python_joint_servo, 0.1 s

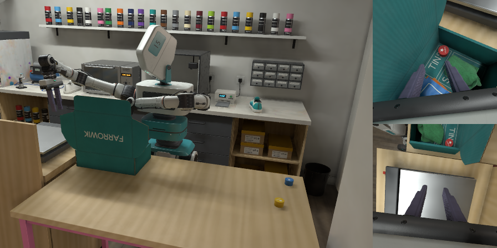R joints 136 68 -111 72 -72 115 -84, 416 -489 282, 0 14 -99, 100 2 0, 40. L joints 104 0 -98 100 -108 57 58, 431 -192 126, 37 -46 -81, -77 -63 0, 51. Torso joints 328. Base. Camera 1747 619 747, -91 -25 -32, -28 96 4
right.servo_j([2.376, 1.187, -1.938, 1.264, -1.250, 2.015, -1.466])
right.gripper.move(0.040)
left.servo_j([1.810, 0.004, -1.713, 1.737, -1.889, 0.999, 1.015])
left.gripper.move(0.051)
torso.move(0.328)
base.move(0.000, 0.000, 0.000)

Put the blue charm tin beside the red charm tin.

right.servo_j([2.375, 1.187, -1.939, 1.264, -1.251, 2.014, -1.467])
left.servo_j([1.849, 0.150, -1.708, 1.901, -1.883, 1.016, 1.047])
